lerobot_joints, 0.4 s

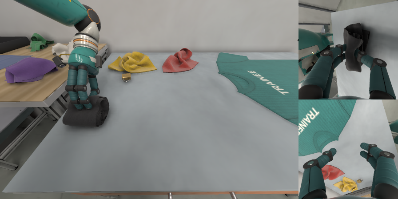R joints 68 86 -54 109 97 -91 -105, 411 -360 359, 0 1 -100, -82 57 1, 60, tips 0 -39 146, 12 38 147, -12 38 147. L joints 91 32 -112 59 -42 95 29, 390 161 211, -72 2 -70, 70 -3 -72, 5, tips 0 19 143, 12 -3 147, -12 -3 146. Torso joints 487. Base. Head -3 43. Camera 191 -4 405, 73 -4 -68, -5 -100 0
{"right_j1.pos": 68.2, "right_j2.pos": 86.0, "right_j3.pos": -53.9, "right_j4.pos": 108.5, "right_j5.pos": 97.3, "right_j6.pos": -91.0, "right_j7.pos": -105.4, "right_grip.pos": 47, "right_thumb_x.pos": 0.0, "right_thumb_y.pos": -38.9, "right_thumb_z.pos": 145.7, "right_index_x.pos": 11.5, "right_index_y.pos": 37.7, "right_index_z.pos": 146.6, "right_middle_x.pos": -11.5, "right_middle_y.pos": 38.1, "right_middle_z.pos": 146.9, "left_j1.pos": 91.4, "left_j2.pos": 32.1, "left_j3.pos": -112.0, "left_j4.pos": 58.8, "left_j5.pos": -42.0, "left_j6.pos": 95.1, "left_j7.pos": 29.3, "left_grip.pos": 4, "left_thumb_x.pos": 0.0, "left_thumb_y.pos": 18.7, "left_thumb_z.pos": 143.1, "left_index_x.pos": 11.5, "left_index_y.pos": -3.5, "left_index_z.pos": 147.3, "left_middle_x.pos": -11.5, "left_middle_y.pos": -2.5, "left_middle_z.pos": 146.1, "t1.pos": 486.9, "forward.pos": 0.0, "left.pos": 0.0, "turn_left.pos": 0.0, "pan.pos": -2.9, "tilt.pos": 43.0}

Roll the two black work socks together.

{"right_j1.pos": 68.2, "right_j2.pos": 86.0, "right_j3.pos": -53.9, "right_j4.pos": 108.5, "right_j5.pos": 97.3, "right_j6.pos": -91.0, "right_j7.pos": -105.5, "right_grip.pos": 48, "right_thumb_x.pos": 0.0, "right_thumb_y.pos": -38.9, "right_thumb_z.pos": 145.8, "right_index_x.pos": 11.5, "right_index_y.pos": 38.3, "right_index_z.pos": 146.5, "right_middle_x.pos": -11.5, "right_middle_y.pos": 38.0, "right_middle_z.pos": 147.0, "left_j1.pos": 90.7, "left_j2.pos": 31.0, "left_j3.pos": -112.0, "left_j4.pos": 56.1, "left_j5.pos": -42.6, "left_j6.pos": 95.3, "left_j7.pos": 28.1, "left_grip.pos": 0, "left_thumb_x.pos": 0.0, "left_thumb_y.pos": -3.8, "left_thumb_z.pos": 133.0, "left_index_x.pos": 11.5, "left_index_y.pos": 18.4, "left_index_z.pos": 134.6, "left_middle_x.pos": -11.5, "left_middle_y.pos": 15.8, "left_middle_z.pos": 135.4, "t1.pos": 487.0, "forward.pos": 0.0, "left.pos": -0.1, "turn_left.pos": 0.0, "pan.pos": -2.8, "tilt.pos": 43.0}
